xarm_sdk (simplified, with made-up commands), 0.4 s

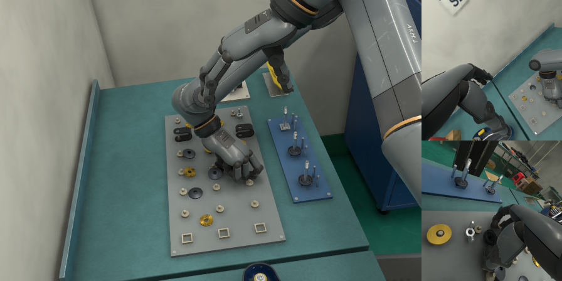R 525 -75 1, -1 1 -100, -79 61 1, 25, tips 18 17 108, 27 75 109, 6 44 74, -13 40 66. L 497 92 368, 0 0 -100, -100 0 0, 96, tips 17 13 122, 29 -106 123, 6 -107 125, -18 -107 121. Camera 516 642 753, 7 -75 -66, -100 -1 -8
right.set_servo_cartesian([525.2, -74.7, 1.4, 179.2, 0.0, -127.3])
right.set_gripper_position(225)
right.move_thumb(17.5, 17.5, 108.1)
right.move_index(26.6, 75.3, 109.0)
right.move_middle(5.6, 43.5, 74.4)
right.move_ring(-13.1, 40.0, 66.5)
left.set_servo_cartesian([497.1, 92.0, 368.4, 180.0, 0.0, -90.0])
left.set_gripper_position(850)
left.move_thumb(16.9, 12.7, 122.0)
left.move_index(29.1, -106.0, 123.5)
left.move_middle(5.6, -106.9, 124.6)
left.move_ring(-18.0, -107.0, 121.0)

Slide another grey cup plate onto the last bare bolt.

right.set_servo_cartesian([525.2, -74.9, 1.6, 179.3, 0.1, -127.4])
right.set_gripper_position(152)
right.move_thumb(17.5, 23.5, 108.1)
right.move_index(26.5, 69.1, 109.1)
right.move_middle(5.6, 43.8, 74.0)
right.move_ring(-13.1, 40.0, 66.6)
left.set_servo_cartesian([497.0, 91.6, 368.5, 180.0, 0.0, -90.0])
